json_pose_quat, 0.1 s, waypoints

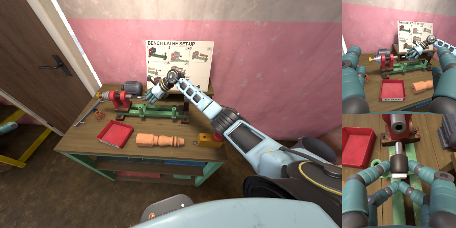R 640 -29 138, 25 69 -68, 90 -42 -9, 20, tips 19 -17 130, 19 19 131, -19 5 126, -19 -5 126. L 387 309 405, 77 -63 -8, -62 -77 11, 112, tips 19 66 131, 19 -66 131, -19 -66 131, -19 66 131. Base. Head -16 49. Camera 128 -21 586, 62 -19 -76, -28 -96 0
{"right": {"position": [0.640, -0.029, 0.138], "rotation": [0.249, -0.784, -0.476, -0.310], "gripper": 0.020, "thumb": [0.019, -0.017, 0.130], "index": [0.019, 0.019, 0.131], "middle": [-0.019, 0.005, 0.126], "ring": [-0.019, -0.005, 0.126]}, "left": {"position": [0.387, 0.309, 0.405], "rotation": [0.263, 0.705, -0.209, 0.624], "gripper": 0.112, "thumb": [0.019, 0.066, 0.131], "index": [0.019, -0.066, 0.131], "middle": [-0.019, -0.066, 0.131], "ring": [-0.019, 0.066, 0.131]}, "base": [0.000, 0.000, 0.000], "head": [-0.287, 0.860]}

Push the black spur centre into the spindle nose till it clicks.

{"right": {"position": [0.653, -0.017, 0.136], "rotation": [0.232, -0.755, -0.520, -0.325], "gripper": 0.005, "thumb": [0.019, 0.012, 0.115], "index": [0.019, -0.026, 0.099], "middle": [-0.019, -0.024, 0.105], "ring": [-0.019, 0.024, 0.105]}, "left": {"position": [0.387, 0.308, 0.406], "rotation": [0.263, 0.705, -0.210, 0.624]}, "head": [-0.284, 0.860]}
